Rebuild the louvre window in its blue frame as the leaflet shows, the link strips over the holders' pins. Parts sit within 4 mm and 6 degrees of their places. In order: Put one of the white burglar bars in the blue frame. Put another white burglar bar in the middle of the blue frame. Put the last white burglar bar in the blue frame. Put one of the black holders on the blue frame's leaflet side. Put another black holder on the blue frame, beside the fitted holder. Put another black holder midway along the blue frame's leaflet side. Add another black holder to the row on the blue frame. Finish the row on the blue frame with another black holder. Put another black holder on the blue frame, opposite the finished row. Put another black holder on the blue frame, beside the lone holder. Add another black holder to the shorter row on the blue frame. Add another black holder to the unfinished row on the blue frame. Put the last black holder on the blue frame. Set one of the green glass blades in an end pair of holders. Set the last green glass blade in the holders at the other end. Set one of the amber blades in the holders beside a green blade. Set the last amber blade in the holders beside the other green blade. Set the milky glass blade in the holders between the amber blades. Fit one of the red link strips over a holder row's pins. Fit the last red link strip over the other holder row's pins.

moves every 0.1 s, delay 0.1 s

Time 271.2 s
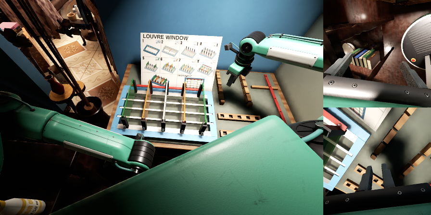C556 R593640381500600501579500562021e644558307 L459657282452587497582544464110e399579299 E476555

R559512491500519500500
R559512491500520499500
R559512491500520499500
R559513490500519500500
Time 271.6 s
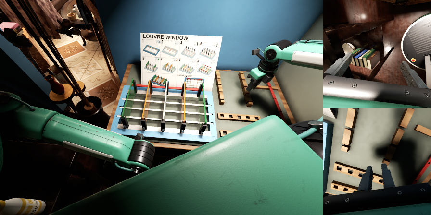C556 R623647377500600500595500532021e648548299 L459657282452587497582544464110e399579299 E476556

R559512490500519500500e504494490
R559512491500519500500e502497494
R557514491500518500500e501500497
R554516490500517499500e500504501
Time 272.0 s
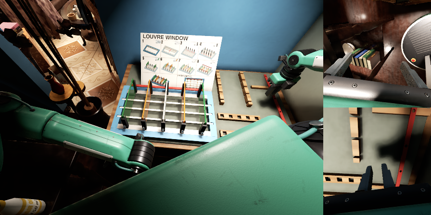C556 R646653373500600500600500507021e649546296 L459657282452587497582544464110e399579299 E476556

R543518493501514499500e498506507
R531520494500510499500e497510510
R516518496500506499500
R505515499
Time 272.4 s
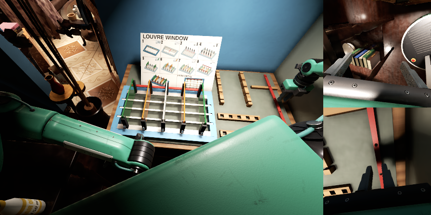C556 R660662371500600500600500491021e648549298 L459657282452587497582544464110e399579298 E476556

R501507499
R499501498
hold
hold
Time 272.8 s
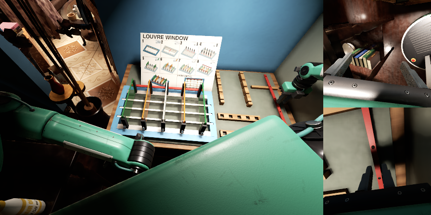C556 R660664371501600500600499491021e648550299 L459657282452587497582544464110e399579299 E476556

R499504499
R499510499
R499514499
R500514499
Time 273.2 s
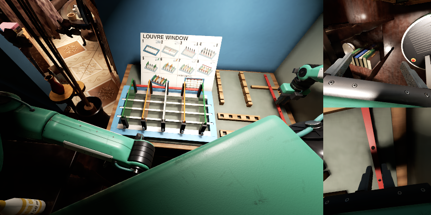C556 R660669371501600500600499491021e647553301 L459657282452587497582544464110e399579298 E476556

R499512499
R499507499
R499503498
hold
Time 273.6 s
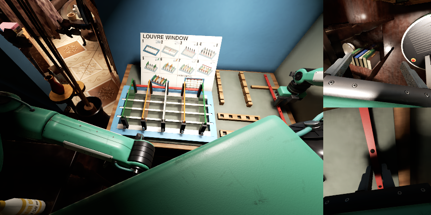C556 R660672371501600500600499491021e646555302 L459657282452587497582544464110e399579298 E476556

hold
R499498499500500501479
hold
hold
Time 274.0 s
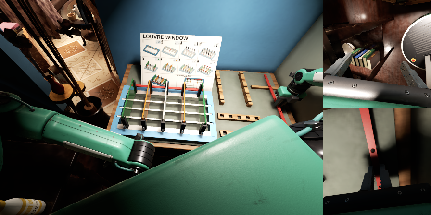C556 R660672371500600500600500491013e646555302 L459657282452587497582544464110e399579298 E476556

R500499499
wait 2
R499490499
R499480499
R499466498501499500500
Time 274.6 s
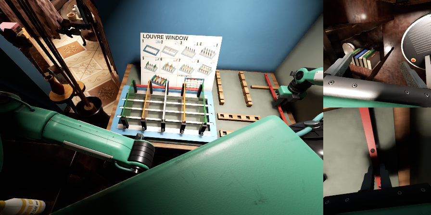C556 R660669371500600500600500491013e647553301 L459657282452587497582544464110e399579298 E476555

R497454498
R493445498500497500500
R488443497500495500500
R480445496500491500500e504479480
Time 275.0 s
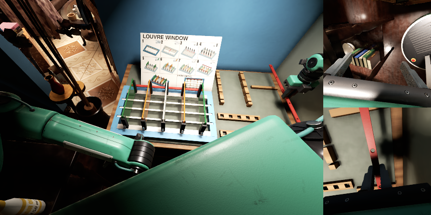C556 R656644371500600501600500497013e649541292 L459657282452587497582544464110e399579299 E476556

R472451495500488500500e503483481
R462463493500484500500e502489486
R454477492499480500500
R447489492500477500500
